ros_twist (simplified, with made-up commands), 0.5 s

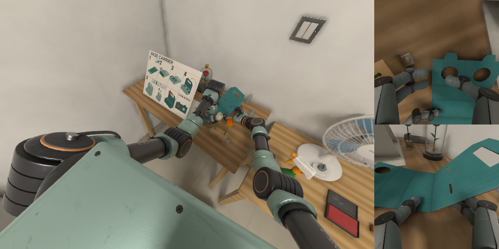R 734 62 23, 58 69 -44, 81 -55 19, 61, tips 0 -41 145, 12 38 147, -12 37 146. L 609 153 25, 0 0 -100, 61 79 0, 29, tips 0 24 130, 12 -22 131, -12 -22 131. Base. Head 29 54. Camera 119 36 638, 51 28 -81, 48 -88 0

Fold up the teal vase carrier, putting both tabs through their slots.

right_twist: {linear: {x: 0.000, y: 0.000, z: 0.000}, angular: {x: 0.00, y: 0.00, z: 0.00}}
right_gripper: {position: 0.061}
right_thumb: {thumb_x: 0.000, thumb_y: 0.000, thumb_z: 0.000}
right_index: {index_x: 0.000, index_y: 0.000, index_z: 0.000}
right_middle: {middle_x: 0.000, middle_y: 0.000, middle_z: 0.000}
left_twist: {linear: {x: 0.000, y: 0.000, z: -0.039}, angular: {x: 0.00, y: 0.00, z: 0.00}}
left_gripper: {position: 0.029}
left_thumb: {thumb_x: 0.000, thumb_y: 0.000, thumb_z: 0.000}
left_index: {index_x: 0.000, index_y: 0.000, index_z: 0.000}
left_middle: {middle_x: 0.000, middle_y: 0.000, middle_z: 0.000}
cmd_vel: {linear: {x: 0.000, y: 0.000}, angular: {z: 0.000}}
head: {pan: 0.00, tilt: 0.00}
